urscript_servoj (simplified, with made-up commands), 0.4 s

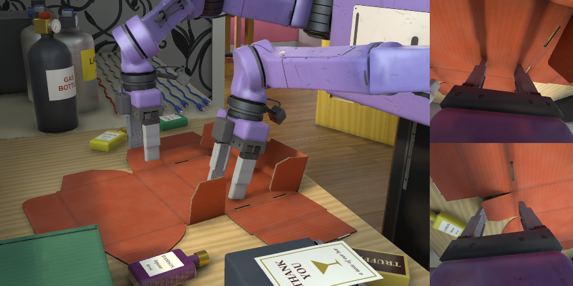R joints 103 37 68 83 -48 -92 70, 572 -189 765, 0 4 -100, 0 100 4, 72. L joints 93 21 81 100 -76 -94 110, 499 3 748, 27 0 -96, 0 100 0, 60. Torso joints 571. Base. Camera 910 651 1119, -48 -80 -36, -86 51 0
right: servoj([1.8044, 0.6416, 1.1928, 1.4456, -0.8446, -1.6023, 1.2147])
right: rq_move(61)
left: servoj([1.6226, 0.3626, 1.4080, 1.7391, -1.3249, -1.6422, 1.9138])
left: rq_move(92)
set_torso([0.571])
set_base([0.000, 0.000, 0.0000])

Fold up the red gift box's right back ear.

right: servoj([1.7695, 0.6671, 1.1963, 1.4384, -0.8691, -1.5673, 1.1698])
right: rq_move(65)
left: servoj([1.5958, 0.3559, 1.3977, 1.7220, -1.3480, -1.6199, 1.8950])
set_torso([0.570])
set_base([0.000, 0.000, 0.0011])
